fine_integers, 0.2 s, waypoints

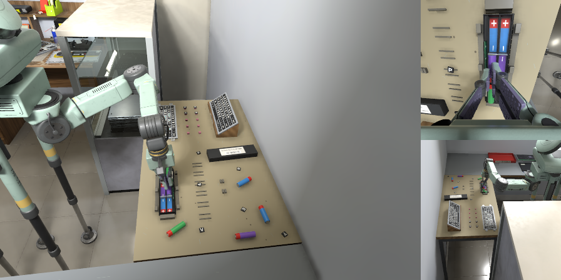R 641 -191 849, 15 -1 -99, -99 -4 -15, 3. Base. Camera 675 -835 1554, 13 77 -62, 99 -12 6
64074,-19083,84892,-21892,21079,-1668,263,0,0,0

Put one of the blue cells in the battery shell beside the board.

66043,-18783,86597,-23164,19379,-3504,2600,-6,-2,-1
